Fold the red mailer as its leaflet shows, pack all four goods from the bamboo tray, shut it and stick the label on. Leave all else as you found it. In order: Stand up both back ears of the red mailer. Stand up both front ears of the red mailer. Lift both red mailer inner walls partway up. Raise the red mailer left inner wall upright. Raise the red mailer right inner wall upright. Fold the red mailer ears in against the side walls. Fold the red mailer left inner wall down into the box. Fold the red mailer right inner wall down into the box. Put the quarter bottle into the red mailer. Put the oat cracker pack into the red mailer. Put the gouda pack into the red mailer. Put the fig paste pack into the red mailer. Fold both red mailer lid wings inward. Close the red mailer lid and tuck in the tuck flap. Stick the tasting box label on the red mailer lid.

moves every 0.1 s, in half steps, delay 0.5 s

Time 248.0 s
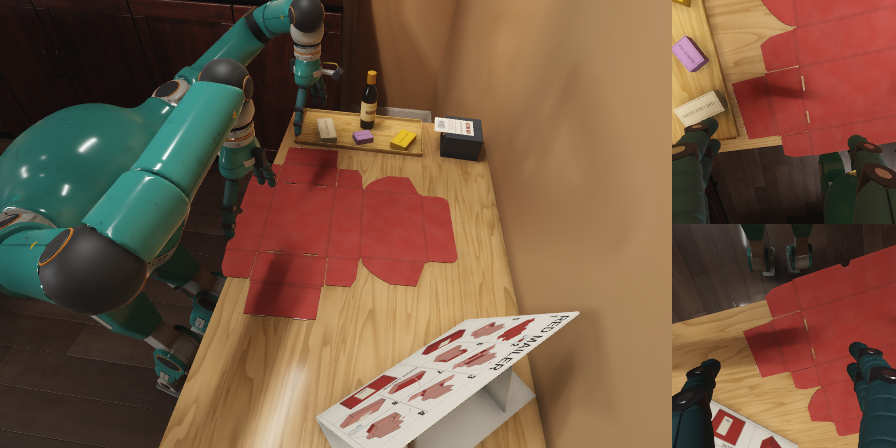C547 R466625378501600499533501594126t500425646i512574647m488574647e443582309 L490631466500600500467500406126t500575645i512426647m488426647e455601525

hold
R500494500e507508501 L500494500
R498480501e520516503 L498480501e502488499
R498466501e524512505 L498464501499500498500e502474499
R500452500499500498500e519500510 L500450500e501462497
R500446500e516492512 L500448500e502458495
R500454500e510488510 L498454501e501460497
R500464500e506482506 L500460500e497460499
R500464500e503480505 L500464500e496456500
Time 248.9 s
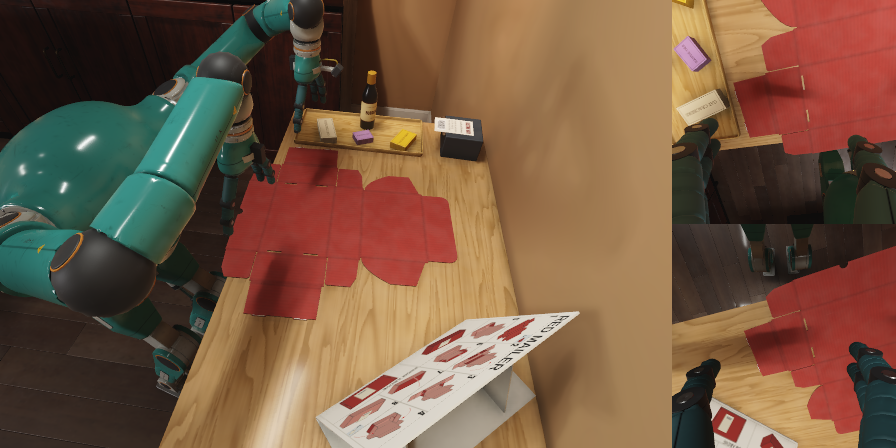C547 R465622378501600499533501594126t500425646i512574647m488574647e445583309 L490628466500600500467500406126t500575645i512426647m488426647e455600525

R500460500e504480507 L500462500e493452499
R500466500e504484507 L500464500e491450500
R502480499501500502500e504492503 L502478499e490452503
Re506506503 L502494499501500502500e494472501
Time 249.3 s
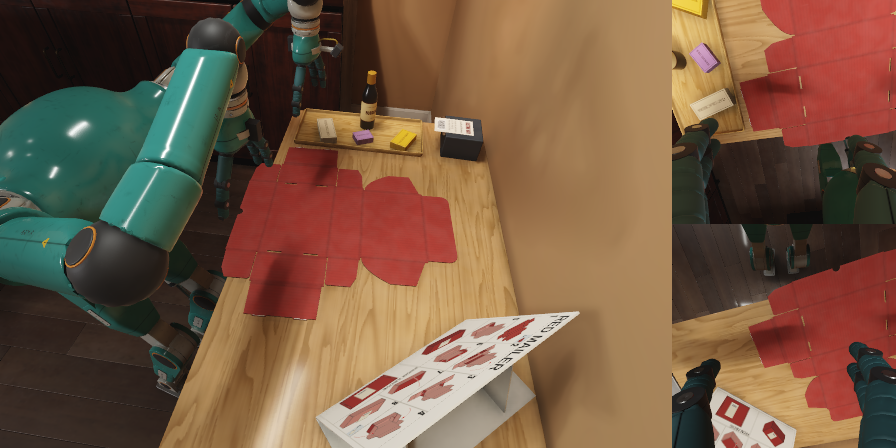C547 R465612378501600499533501594126t500425646i512574647m488574647e448582312 L490617466501600499467500406126t500575645i512426647m488426647e455592524

R502502499 Le500494500
L501502502
hold
hold
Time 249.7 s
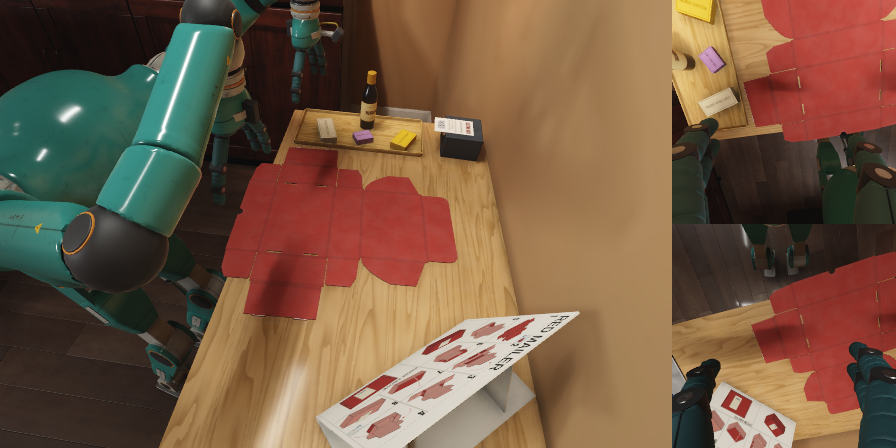C547 R465604378501600499533501594126t500425646i512574647m488574647e448578313 L490610466501600499467500406126t500575645i512426647m488426647e453582524

B499501501
R500500500 B492505509
B480512523
B468520538
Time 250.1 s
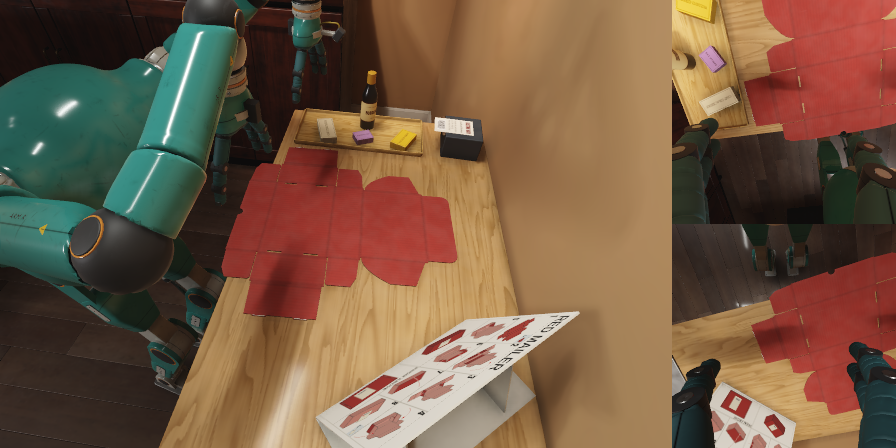C547 R466604378501600499533501594126t500425646i512574647m488574647e449579314 L490610466500600500467500406126t500575645i512426647m488426647e453578524

B459526548
B454528553
B456527551
B462523545
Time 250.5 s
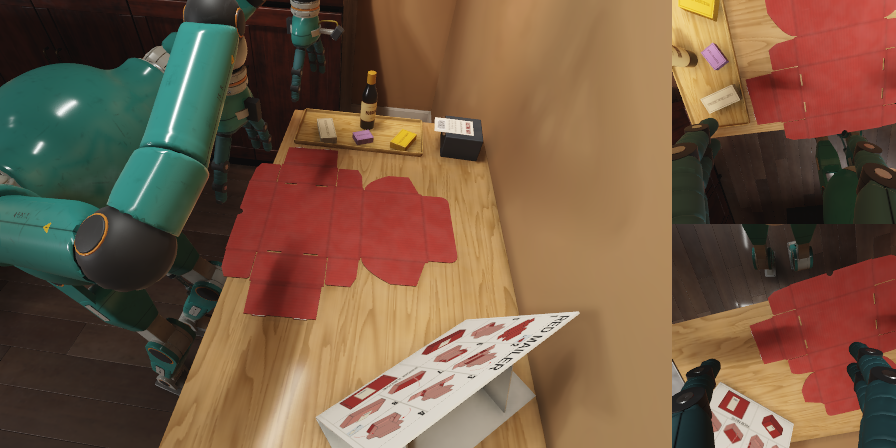C547 R465604381500600500532500595126t500425646i512574647m488574647e449579315 L489610469499600500469500405126t500575645i512426647m488426647e451578526

B472517534
B484509518
hold
hold
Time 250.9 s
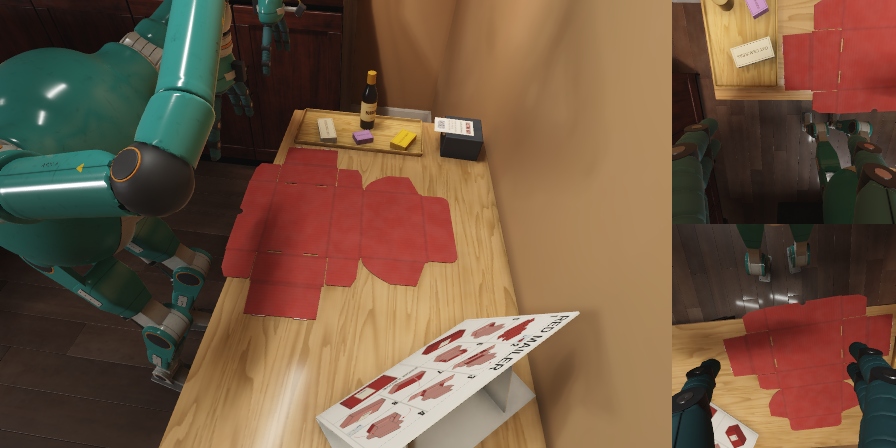C547 R454604411501600499517501598126t500425646i512574647m488574647e449579340 L464610502500600500483500402126t500575645i512426647m488426647e422578549

hold
hold
hold
hold
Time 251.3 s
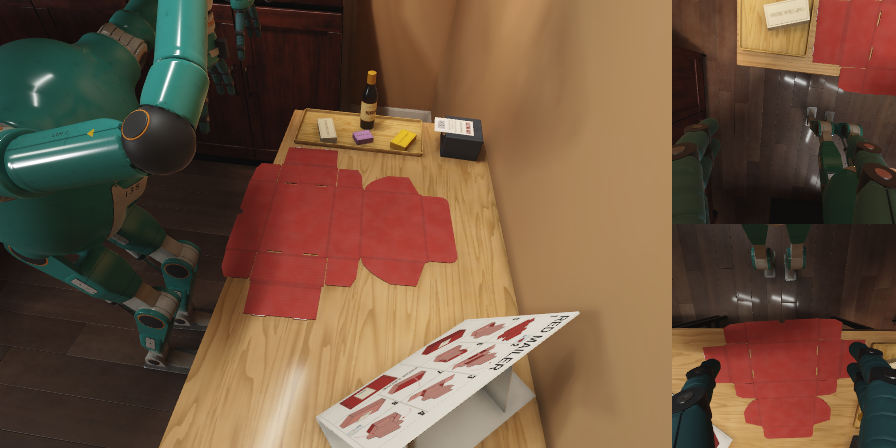C547 R445604427501600499509501600126t500425646i512574647m488574647e445579360 L447609518500600499491499400126t500575645i512426647m488426647e397578565

hold
hold
hold
hold
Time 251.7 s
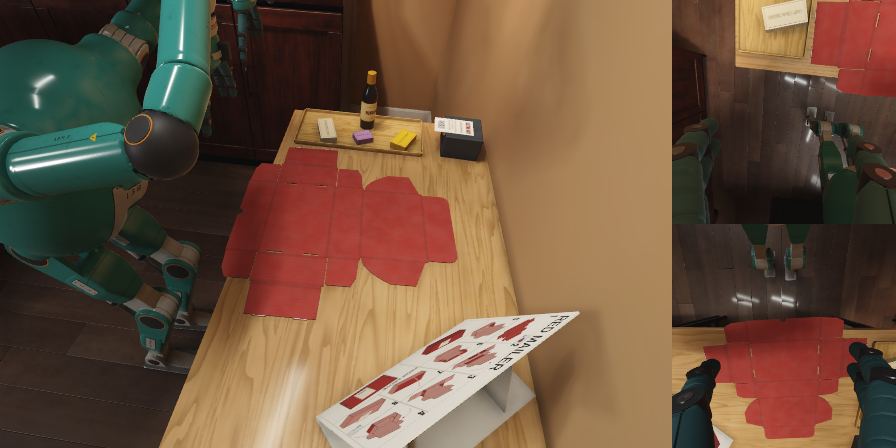C547 R446604426501600499509501600126t500425646i512574647m488574647e446579359 L449609517500600500491500400126t500575645i512426647m488426647e398578564

hold
hold
hold
hold
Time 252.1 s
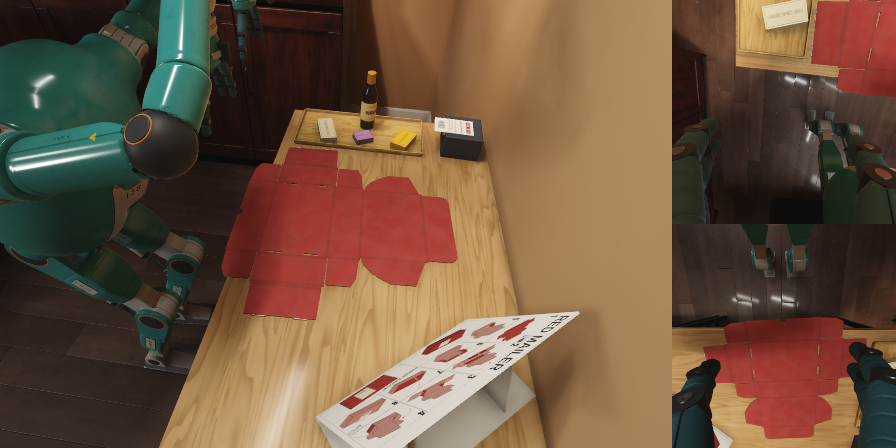C547 R446604426501600499509501600126t500425646i512574647m488574647e446579359 L449609517500600500491500400126t500575645i512426647m488426647e398578564

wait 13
Rt500504500i500496500m500496500 Lt500496500i500504500m500504500
Rt500512500i500488500m500488500 Lt500488500i500512500m500512500
Lt500488500i500512500m500512500
Rt500510499i500490499m500490499 Lt500490500i500511500m500511500
Rt500507499i500490499m500490499 Lt500493500i500511500m500511500
Rt500506500i500489500m500489500 Lt500494500i500511500m500511500
Rt500506500i500488500m500488500 Lt500495500i500511500m500511500
Rt500506500i500487497m500487497 Lt500494500i500511499m500511499
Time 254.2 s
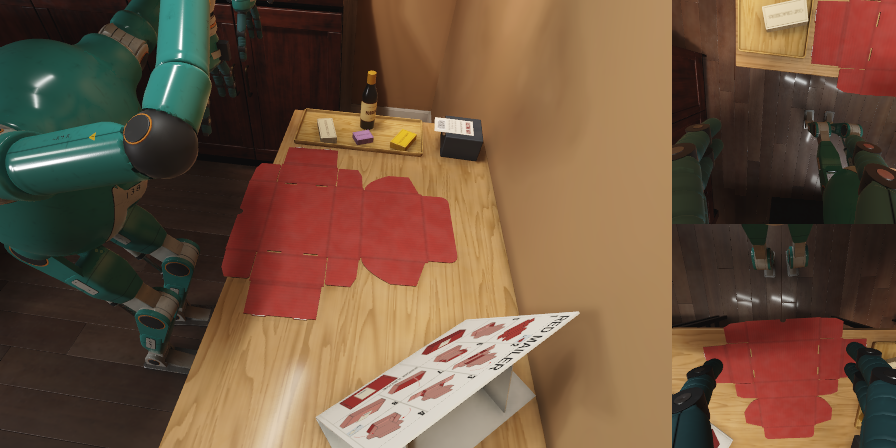C547 R446604426501600499509501600121t500430646i512568647m488568647e445579359 L448609517500600500491500400122t500570646i512431647m488431647e398578564

Rt500507500i500488494m500488494 Lt500493499i500511494m500511494
Rt500508500i500487487m500487487 Lt500492499i500512489m500512489
Rt500509499i500488487m500488487 Lt500491498i500513485m500513485
Rt500509495i500489490m500489490 Lt500491495i500511489m500511489
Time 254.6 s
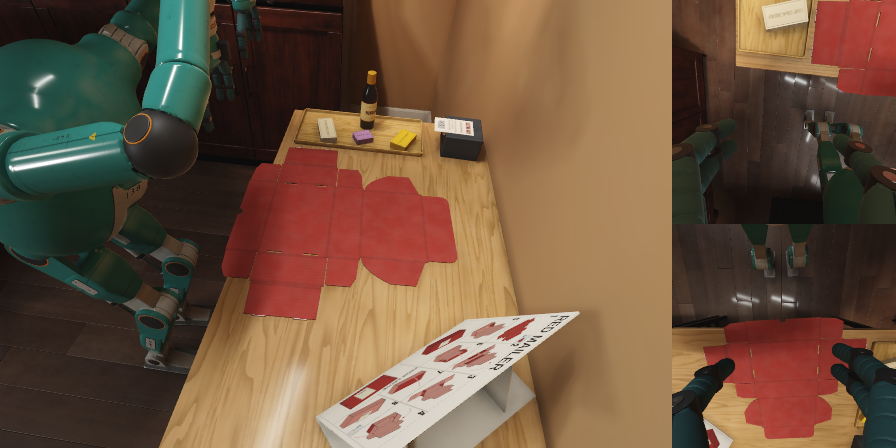C547 R446604426501600499509501600096t500441645i512555646m488555646e445579359 L448609517500600500491500400096t500559646i512446647m488446647e398578564

Rt500510492i500490496m500490496 Lt500491492i500510494m500510494
Rt500510488i500491499m500491499 Lt500490489i500510498m500510498
Rt500512488i500495500m500495500 Lt500488489i500505500m500505500
Rt500510492i500495500m500495500 Lt500490492i500505500m500505500
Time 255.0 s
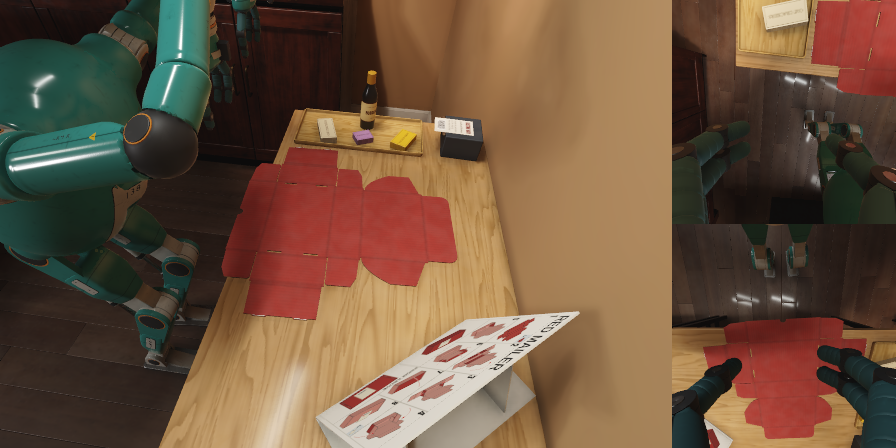C547 R446604426501600499509501600072t500449646i512538640m488538640e445579359 L448609517500600500491500400073t500550645i512461641m488461641e398578564

Rt500507496 Lt500492496i500503500m500503500
Rt500505499i500498500 Lt500494499
Rt500505500 Lt500495500
Rt500504500 Lt500496500
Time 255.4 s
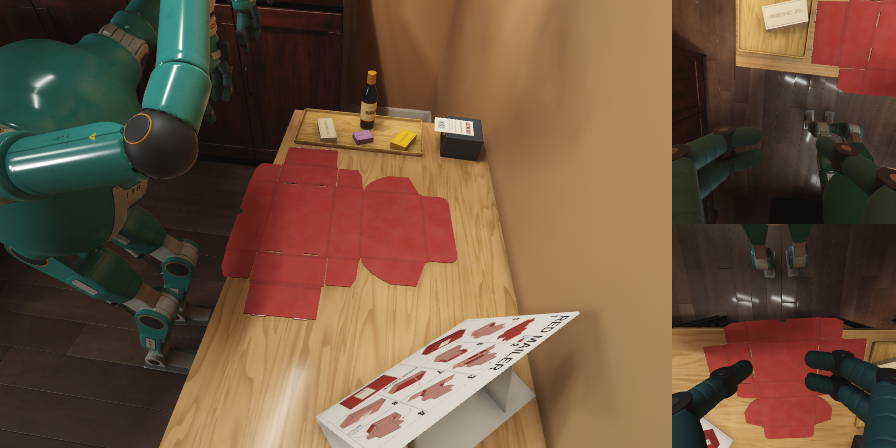C547 R446604426501600499509501600046t500462638i512525631m488525631e445579359 L448609517500600500491500400047t500538637i512474631m488474631e398578564

Rt500505499i500498499m500498499 Lt500495499i500502499m500502499
Rt500501500i500499500m500500499 Lt500500499i500501500m500501500
Rt500502499i500498499m500498499 Lt500498499i500502499m500502499
Rt500501500i500501500m500501500 Lt500499500i500499500m500499500
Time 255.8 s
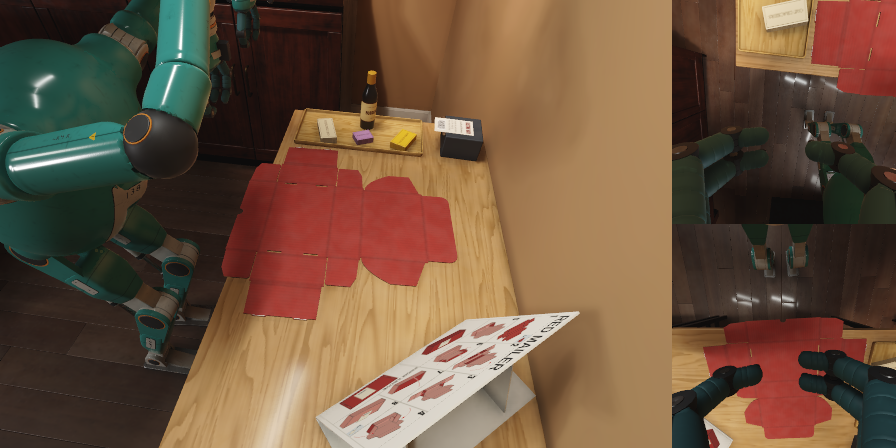C547 R446604426501600499509501600031t500473629i512521631m488521631e445579359 L448609517500600500491500400031t500527630i512479631m488479631e398578564

Lt500499501
Rt500500501
hold
hold
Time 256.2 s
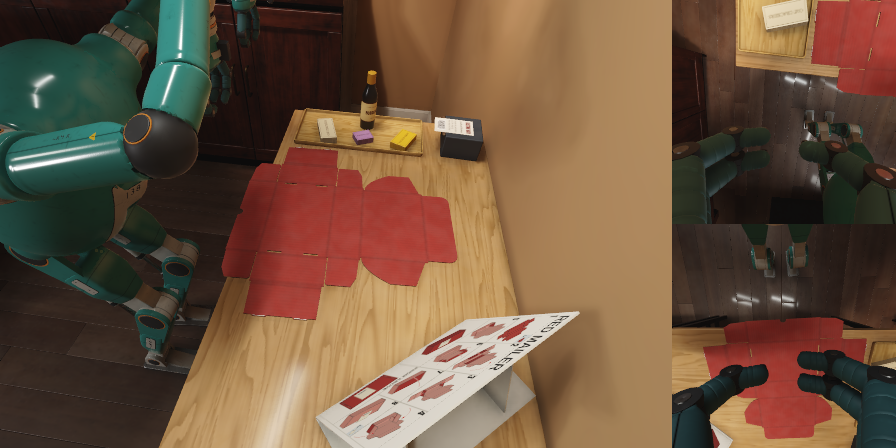C547 R446604426501600499509501600025t500477629i512519630m488519630e445579359 L448609517500600500491500400025t500523629i512480630m488480630e398578564

hold
L502502503497498499500
L506502506497496499500
L509504511496494500500
L511506512495492498500
L513508516492492498500
L517510518490490499500
L520512519487488498500e497528511
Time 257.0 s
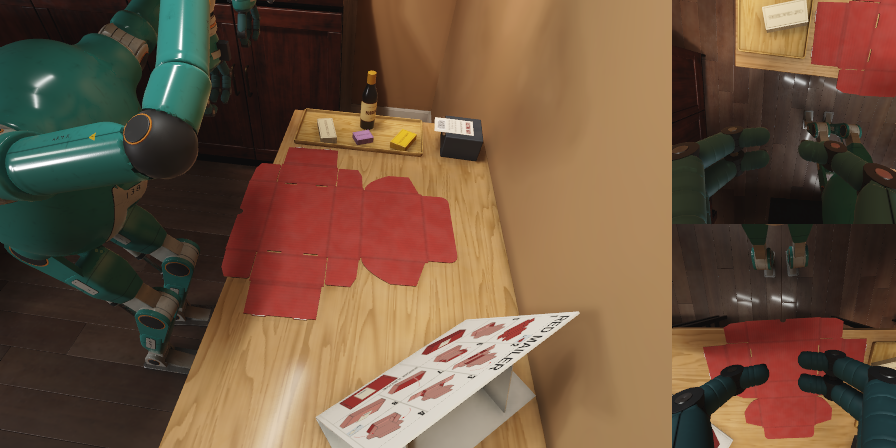C547 R446604426501600499509501600025t500478630i512520630m488520630e445579359 L449610517500600499492499400025t500522630i512479630m488479630e398579564

L522516520487488498500e501534511
L525520520486488499500e501536511
L527524519486488499500e505538509
L532528517484488500500e507540508
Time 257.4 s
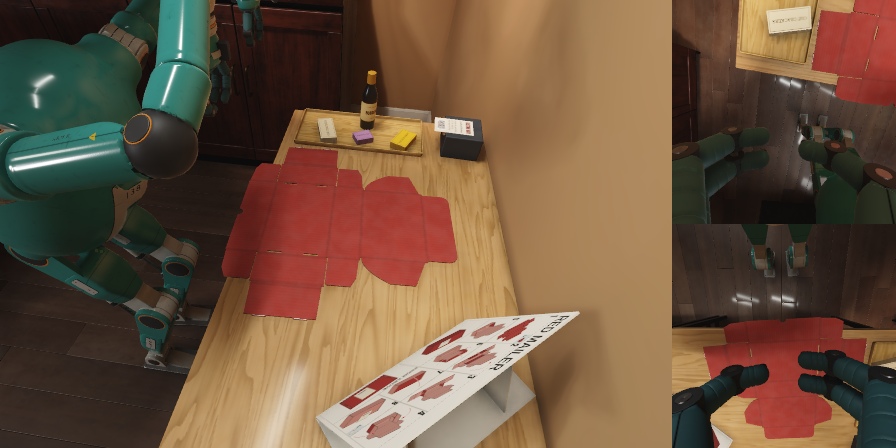C547 R446604426501600499509501600025t500478630i512520630m488520630e445579359 L451611520501600494497494400025t500522630i512479630m488479630e397581566

L536532512482488501500e510542506
L539536508482490501500e514544504
L540542503482492501500e523552501
L544544494482492501500e530552497
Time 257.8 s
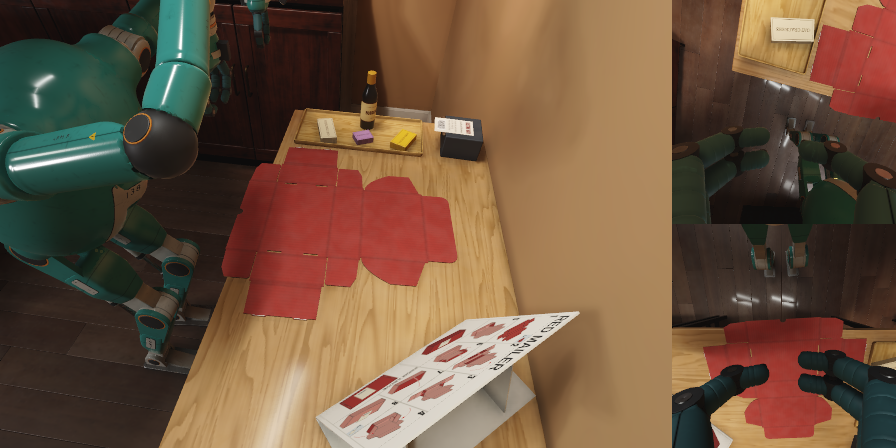C547 R446604426501600499509501600025t500478630i512520630m488520630e445579359 L456615524503599484506484402025t500522630i512479630m488479630e396587568

Re501502502 L549546484483494503500e535546492
L550550475484496504500e541548487
L554548465486500503500e551540481
L554548457489502504500e551536476
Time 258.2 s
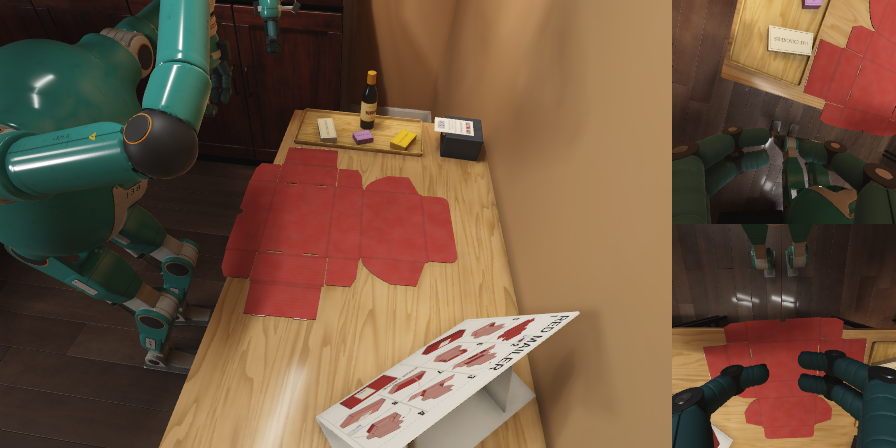C547 R446604426501600499509501600025t500478630i512520630m488520630e445579359 L464622526504596471514471405025t500522630i512479630m488479630e399596569

L553550448491502505500e555534472
L553540439493504504500e559520467
L550542433496508505500e559520463
L548534430498508501500e562510459
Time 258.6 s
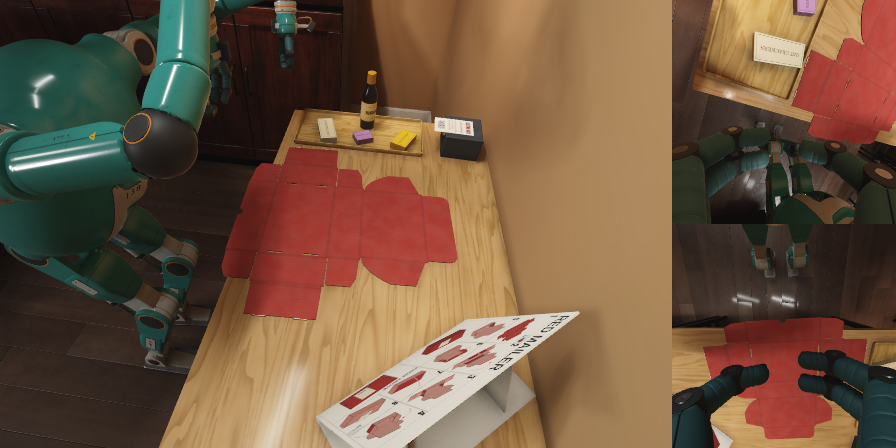C547 R446603426501600499509501600025t500478630i512520630m488520630e445579359 L475632521503591459518460410025t500522630i512479630m488479630e406607567

L544530427503510501500e558504456
L541526425504510500500e559496454
L539520426506510499500e556488453
L536516432510510497500e552482453
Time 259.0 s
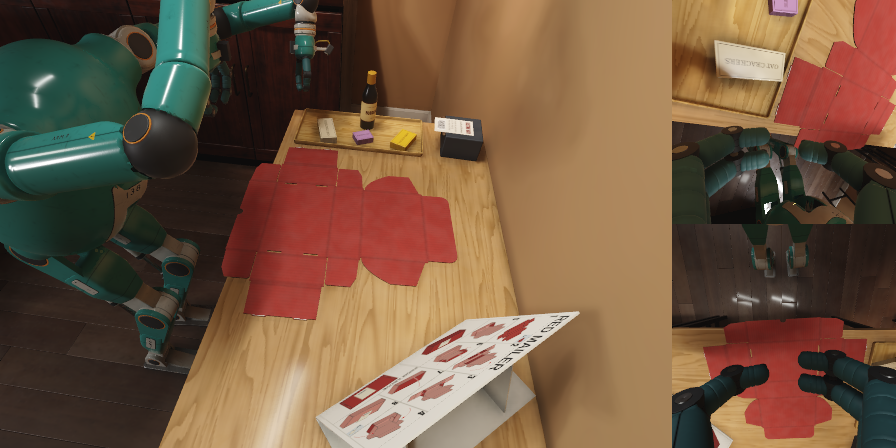C547 R446604426501600499509501600025t500478630i512520630m488520630e445579359 L486643509497589454517455412025t500522630i512479630m488479630e419613561

L532512434511510496500e551480449
L529506441513510495500e541472454
L527504446513510495500e538472454
L525500454512508493500e535476456
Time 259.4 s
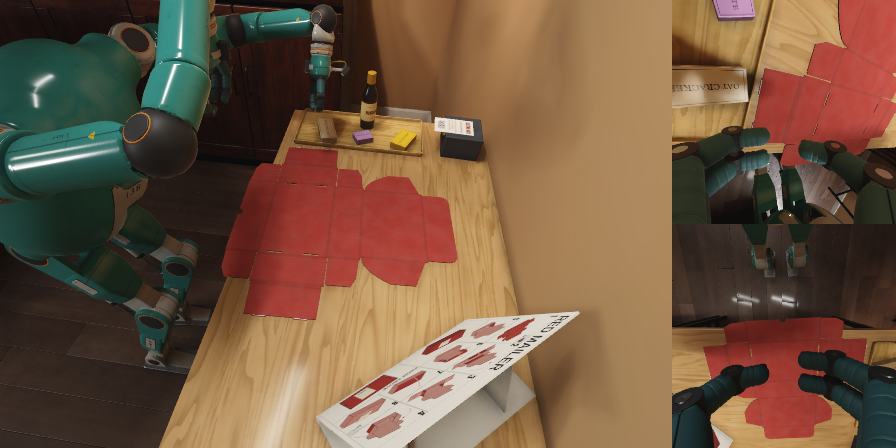C547 R446604426501600499509501600025t500478630i512520630m488520630e445578359 L495648493493590456511457410025t500522630i512479630m488479630e432614551

L523498460512508493500e528472459
L520498466512506493500e524474464
L517494472512506493500e519474469
L515494478510504492500e514476476
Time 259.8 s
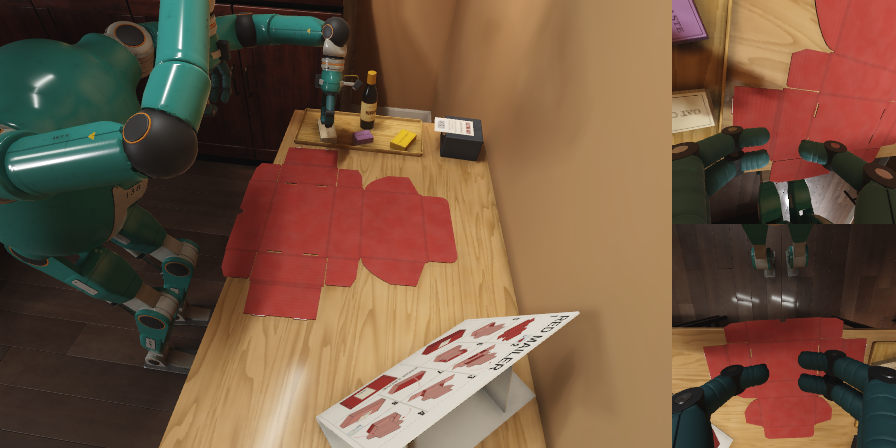C547 R446604426501600499509501600025t500478630i512520630m488520630e445579359 L503651478492594466501466406025t500522630i512479630m488479630e445608538

L513492482508504493500e512478477
L509496488507504496500e510486481
L507496492505502497500e505488488
L504500495
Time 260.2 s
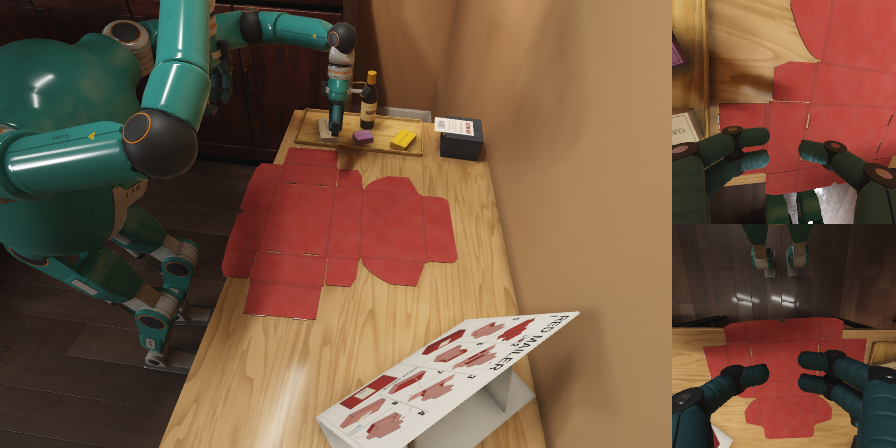C547 R446604426501600499509501600025t500478630i512520630m488520630e445578359 L507651472495597474495474404025t500522630i512479630m488479630e450604531

hold
hold
hold
hold
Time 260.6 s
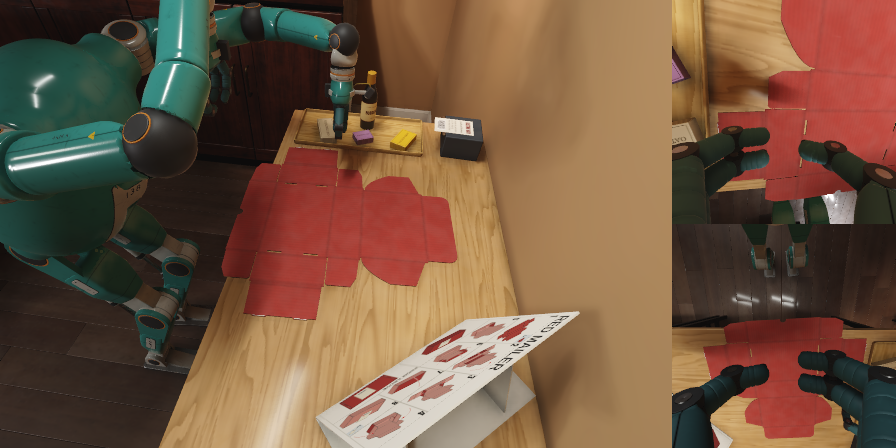C547 R446604426501600499509501600025t500478630i512520630m488520630e445578359 L510650468498598480491480402025t500522630i512479630m488479630e452600526

R504502503503500501500
R510506506504502500500
R517510509509504500500
R523514512513506499500
R531516515518508499500
R539518517521508500500
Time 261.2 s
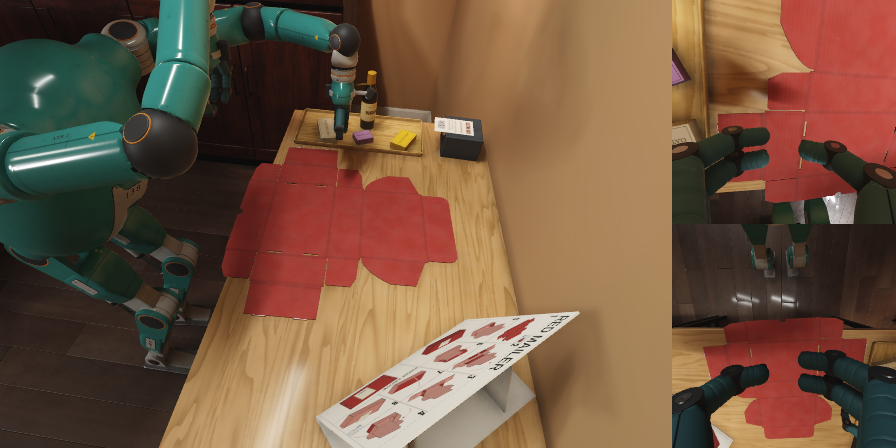C547 R446604426501600499509500600025t500478630i512520630m488520630e445578359 L510649468498598481492481402025t500522630i512479630m488479630e453599525

R548522521524510498500e501528477
R557524521527512494500
R567526518528514493500
R577528515530516492500
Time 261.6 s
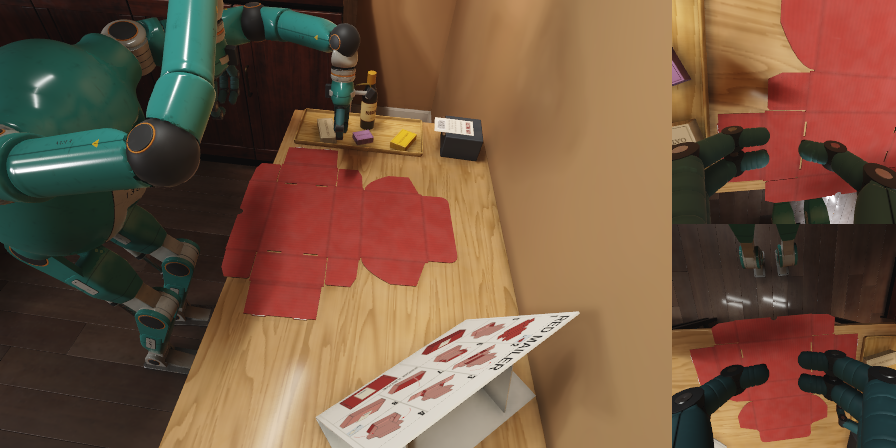C547 R450606428501600507512492599025t500478630i512520630m488520630e446581358 L510649468498598481492481402025t500522630i512479630m488479630e453599525

R588532511533516489500e495546466
R596534504532516484500e491548459
R604536493531518478500
R609538483529518475500
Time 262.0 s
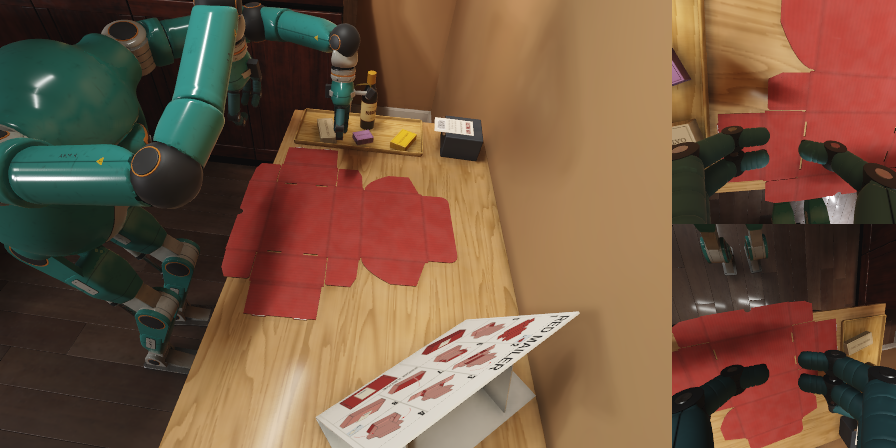C547 R461611433504597525520474595025t500478630i512520630m488520630e446588353 L510649468498598481492481402025t500522630i512479630m488479630e453599525

R612534472526514469500
R610536459523510462500e478552457
R605534451518508454500e472550454
R599530443510502444500
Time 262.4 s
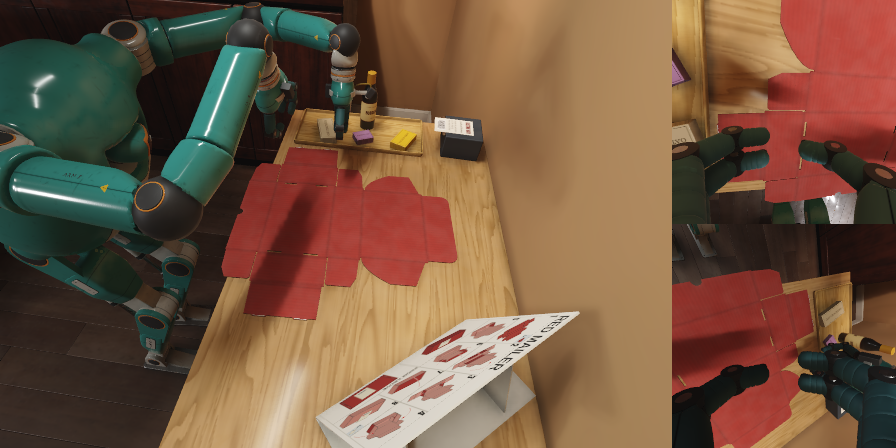C547 R481618435517587546527451583025t500478630i512520630m488520630e446597347 L510650468498598481492481402025t500522630i512479630m488479630e453599525

R588524440502496437500
R573516439493492430500
R558504440484488422500
R542494444475486418500
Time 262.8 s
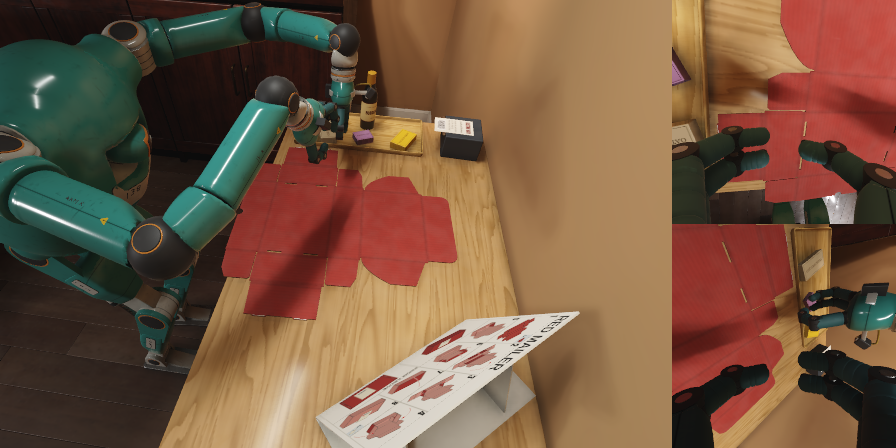C547 R505625429541570558519431570025t500478630i512520630m488520630e442610339 L510649468498598481492481402025t500522630i512479630m488479630e453599526

R526482451468484413500
R511470462462484407500
R496460472457484402500
R482452487456482403500
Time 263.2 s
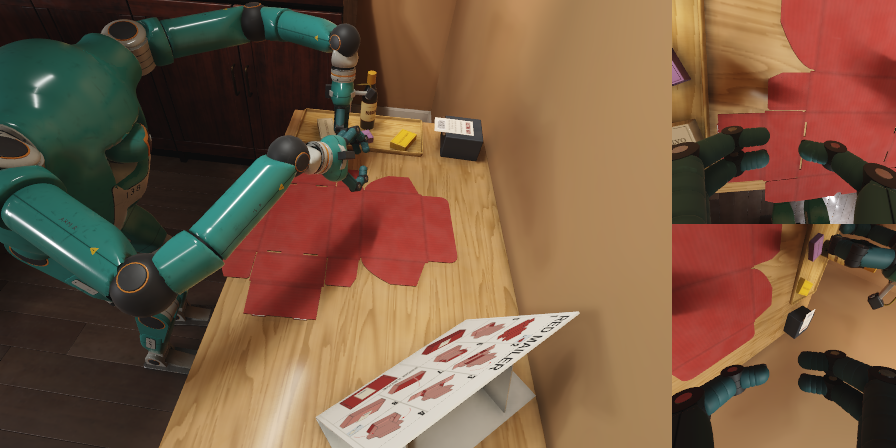C547 R524629416566545560482431570025t500478630i512520630m488520630e436620330 L510650468498598481492481402025t500522630i512479630m488479630e453599525

R469444501457480402500
R456444515460476408500
R446452530462472416500
R440464540463468425500e507484501
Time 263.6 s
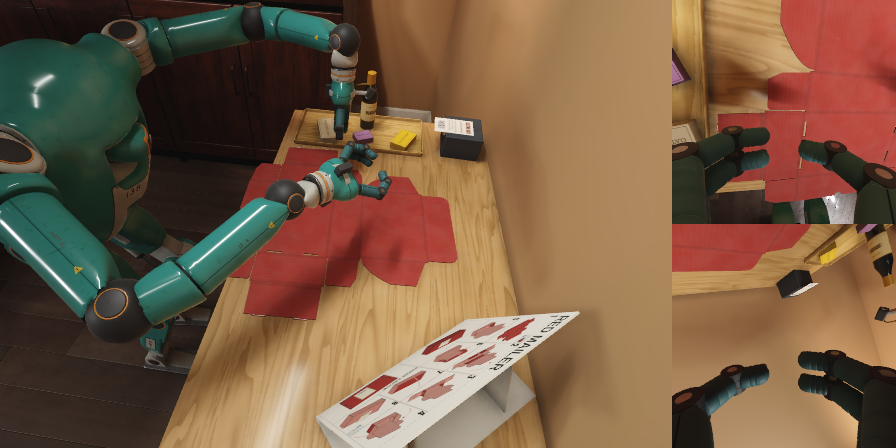C547 R529623407577512562441477578025t500478630i512520630m488520630e428626322 L510649468498598481492481402025t500522630i512479630m488479630e453599525

R439482543462466436500e512482505
R439500543461464446500e516476507
R443516538457462455500e517472509
R449534528454464462500e517472511
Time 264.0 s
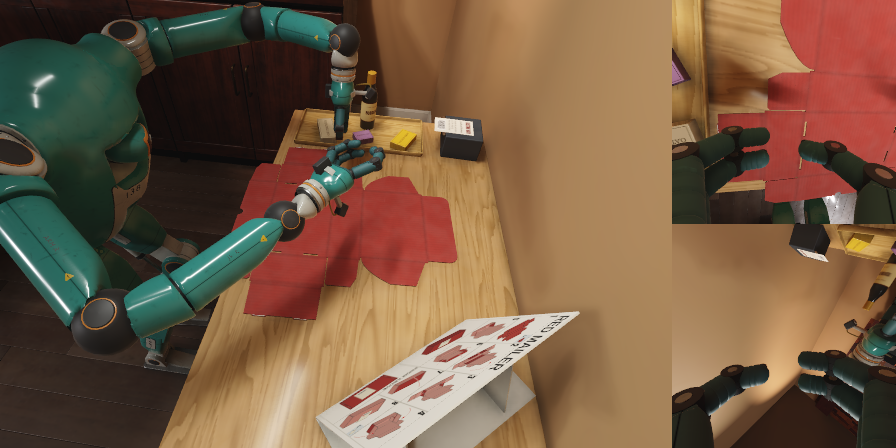C547 R521611408563483575437546563025t500478630i512520630m488520630e425627319 L510649468498598481492481402025t500522630i512479630m488479630e453599525

R455550518449466466500e515470510
R463560504448468472500e515470510
R472568490446470477500e515470510
R480572477445474483500e512472509
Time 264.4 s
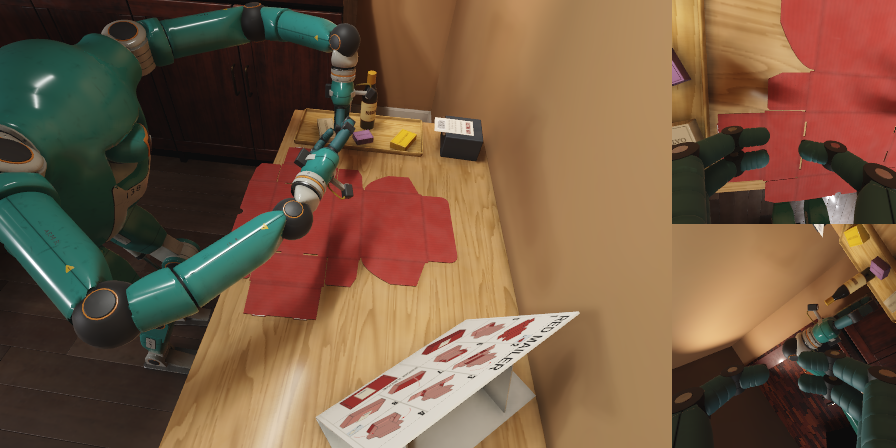C547 R507609418533484593455584530025t500478630i512520630m488520630e427622319 L510649468498598481492481402025t500522630i512479630m488479630e453599525

R487568464444480485500e511472508
R494566453443482488500e509472509
R500562443445486492500e509474509
R506554437446490493500e509474509
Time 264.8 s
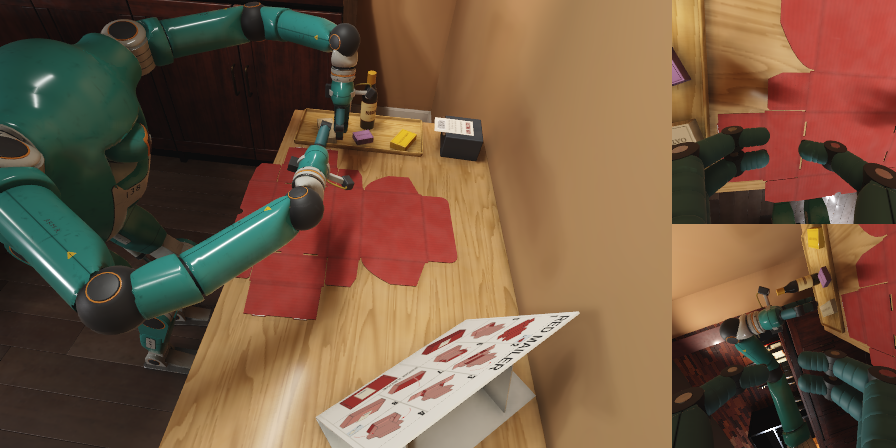C547 R498621420509516598475596486025t500478630i512520630m488520630e430616321 L510649468498598481492481402025t500522630i512479630m488479630e453599525

R511548432449494494500e509478509
R513538429451496495500e506478506
R513528429454498496500e506478506
R513522429455500497500e507480508
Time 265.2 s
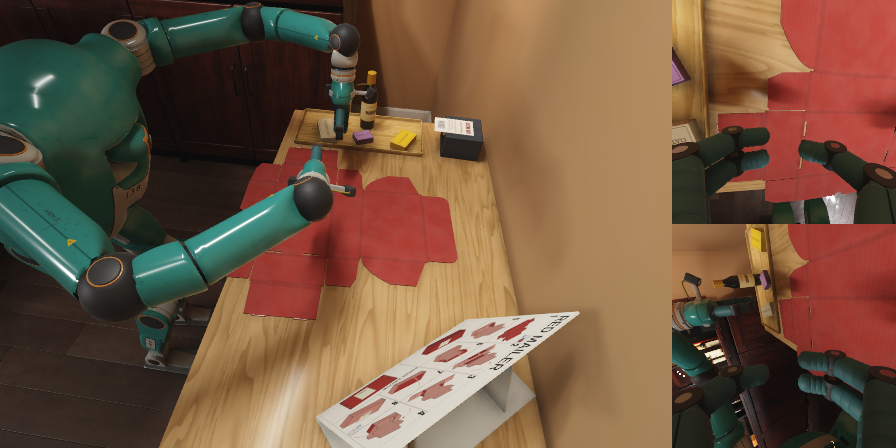C547 R495636411498554584489584446025t500478630i512520630m488520630e432611323 L510649468498598481492481402025t500522630i512479630m488479630e453599525

R513514433460502497500e503482505
R513508440467504498500e502484503
R509504447472504499500e502488503
R507502455475504500500e503490505
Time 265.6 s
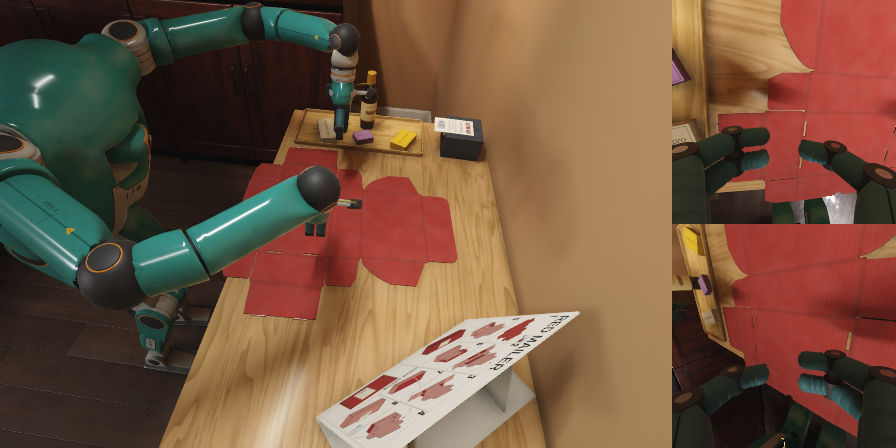C547 R497647396498581559495559419025t500478630i512520630m488520630e434606324 L510649468498598481492481402025t500522630i512479630m488479630e453599525

R506500462478504498500e505490504
R506500469483502498500e501494502
R504498477488502500500
R501496490494502501500
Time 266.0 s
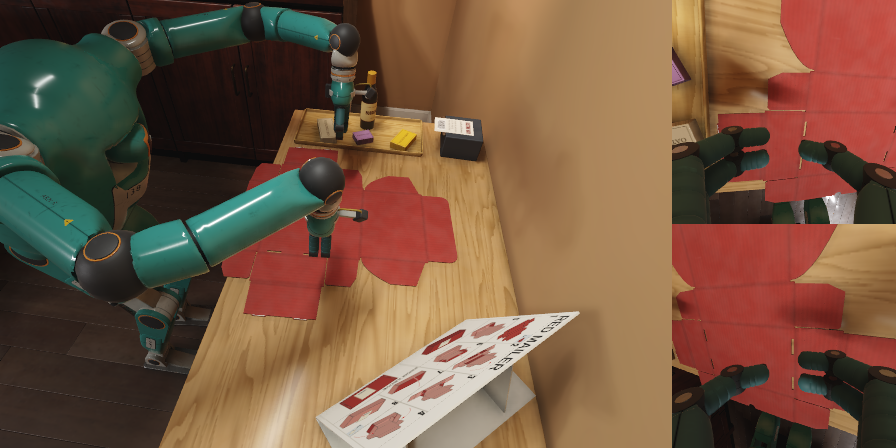C547 R500650381500594535494535406025t500478630i512520630m488520630e435602325 L510649468498598481492481402025t500522630i512479630m488479630e453599525

R501502497
hold
R500500500
hold
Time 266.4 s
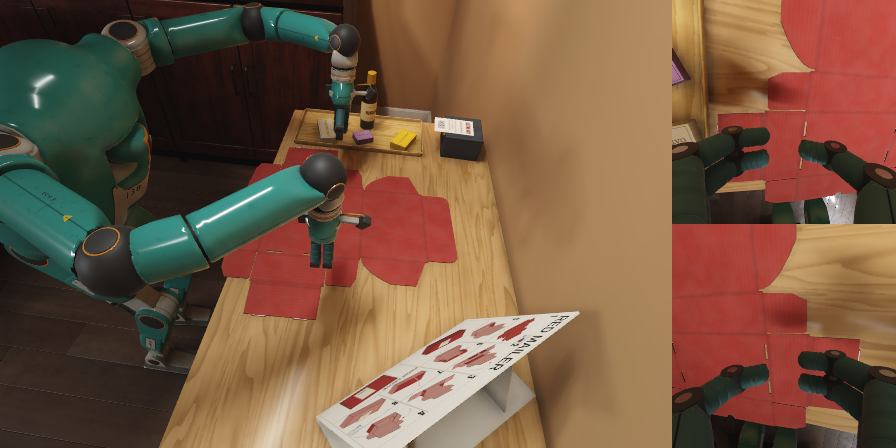C547 R502649373502598520492520402025t500478630i512520630m488520630e435600326 L510649468498598481492481402025t500522630i512479630m488479630e453599525

R500502500 L500504500
R508530498 L509532500
R519564497 L519566497500502500500
R523584496 L525586495
R523584496499500498500 L525588495
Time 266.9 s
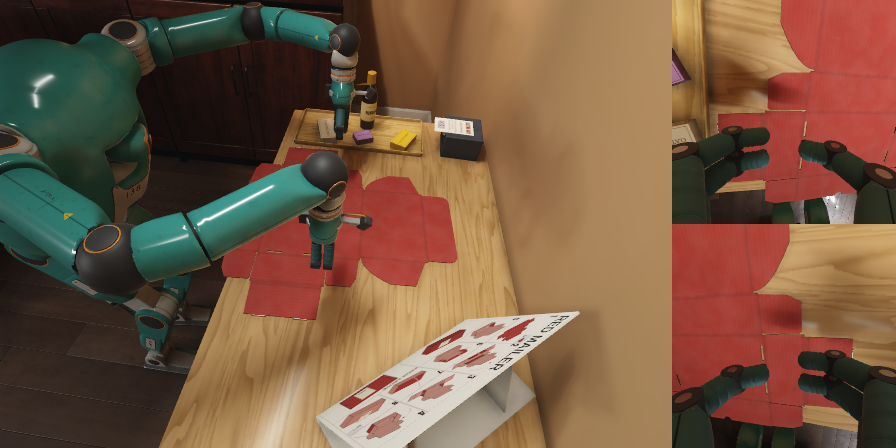C547 R502649372501598519491519402025t500478630i512520630m488520630e435600326 L510649468498598481492481402025t500522630i512479630m488479630e453599525

R520582496 L523586496501502497500
R520578496 L523582496
R514564497 L515566498
R506542499 L506544499
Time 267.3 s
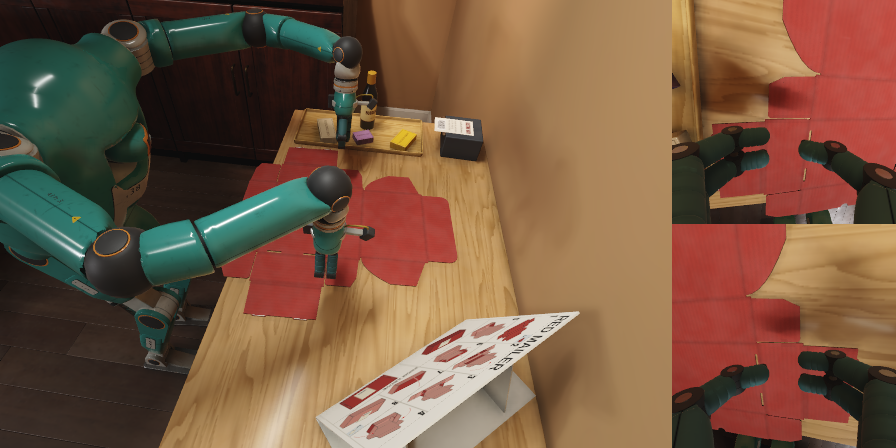C547 R504658372501598519491519402025t500478630i512520630m488520630e436603327 L513659467498598481491481402025t500522630i512479630m488479630e453602524

R500520500 L500520500
Li500500501m500500501
Ri500502502m500502502 Lm500499502
Ri500502503m500502503 L499510498i500499502
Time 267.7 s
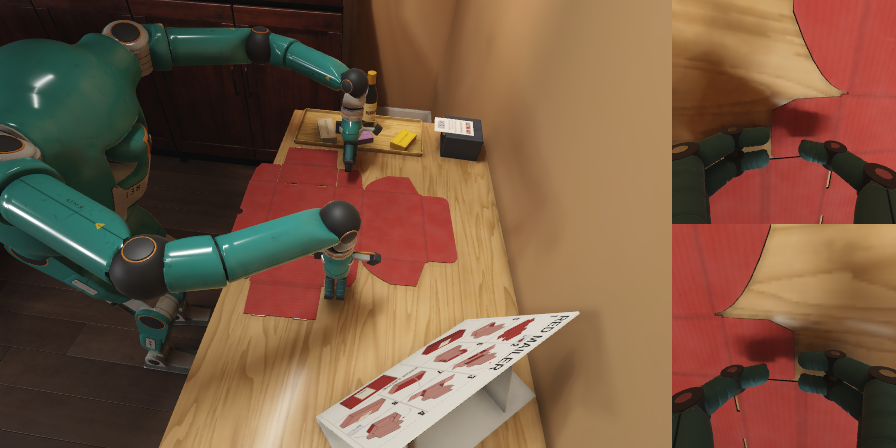C547 R509677371501598519491519402025t500478630i512520630m488520630e439614333 L518678467498598481490481402025t500522630i512479630m488479630e456613517

Ri500503504m500503504 Lm500498503
R500506504 L500506496i500498503
R499500507 L498502492
R501500513i500503503m500503503 L497502486m500498503
R501500518 L497502481
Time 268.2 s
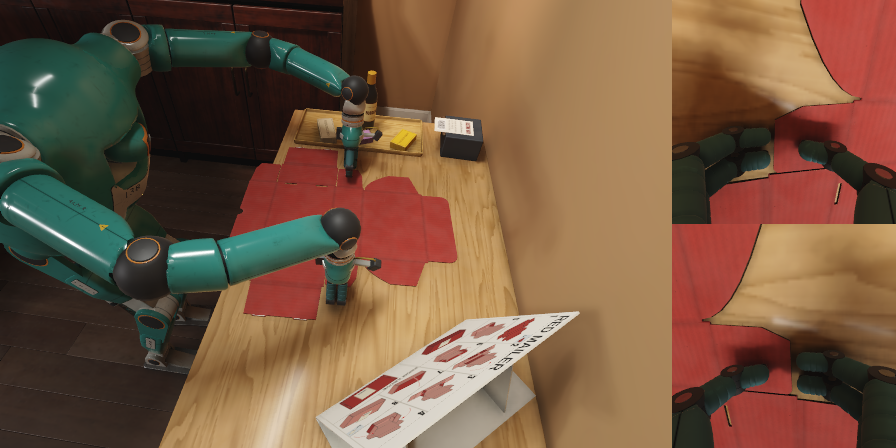C547 R509678371503598518491518402024t500478630i512519628m488519628e439614333 L518680467499598482490482402024t500522630i512481629m488481629e455614517

R500496516i500502502 L498500485i500499501m500498502
R500490509i500501501 L500492491
R500478509 L499480489m500500501
R501464513i500498499m500498499 L498464488m500501500
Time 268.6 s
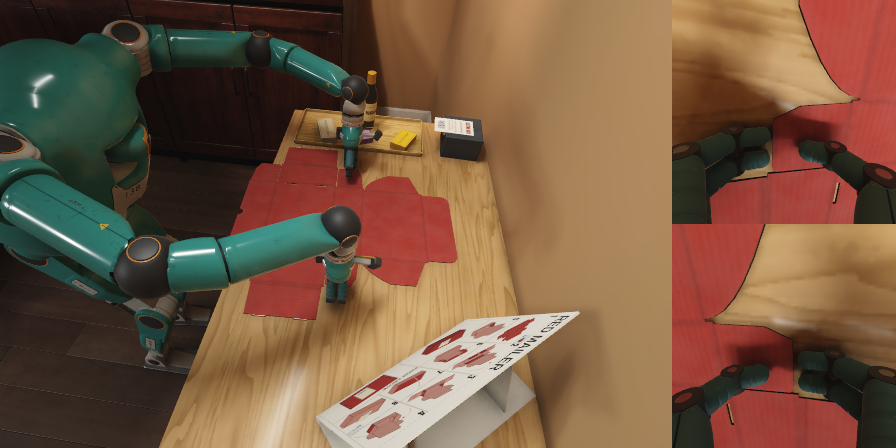C547 R509677371502598518491518402025t500478630i512521631m488521631e439614333 L518679466499598482490482402025t500522630i512480631m488480631e456614517

R501456518i500497498m500497498 L497456481i500503499
R500456525i500496498m500495498 L495456475i500504498m500504498
R503458535i500495497m500494497 L495460466
R503464542i500494497 L493464458i500506497m500506497
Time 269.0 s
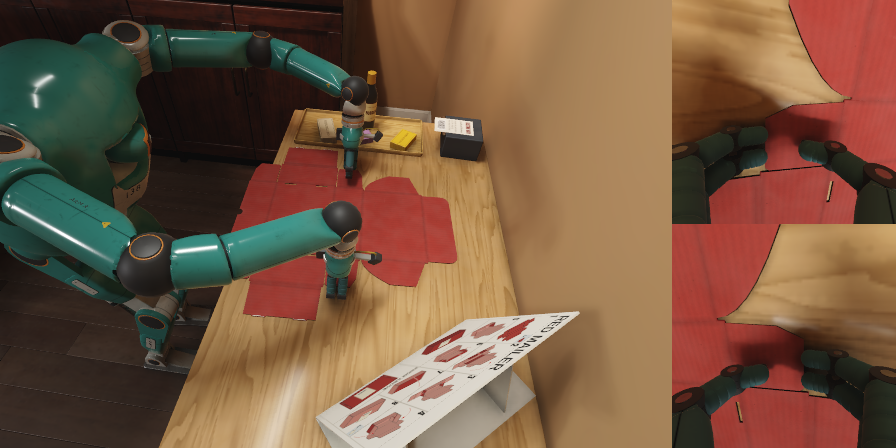C547 R509676373502598518491518402029t500478630i512524633m488524633e439613334 L518678464499598482490482402028t500522630i512477632m488477633e456613516

R503472551i500493497m500493497 L492472449i500507497m500507497
R505482554i500493498m500493498 L492482445497502502500i500507498m500508498
R504490557507498501500m500494499 L490490441495502503500i500507499m500507499
R504498557509500500500m500497501 L490500441490500503500
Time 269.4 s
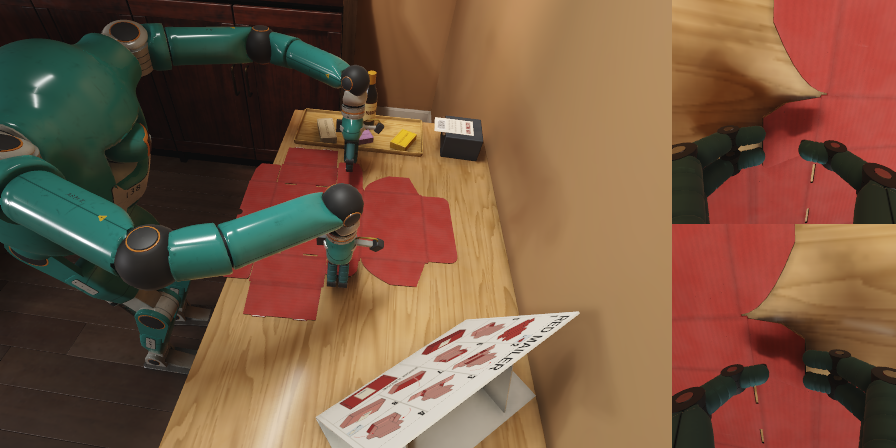C547 R510667376502598518491518402030t500478630i512525633m488525633e440610334 L517670462499598482490482402029t500522630i512475633m488475633e457610515

R503506551512500500500i500500503m500500503 L491508448488500502500i500501502m500501503
R504510548513500499500i500502504m500503504 L492512452486500503500i500497504m500497504
R503518546516500500500i500504505m500505505 L493520454484500504500i500495505m500495505
R503526546518500499500i500506505m500506505 L496524452480500502500i500494503m500495503
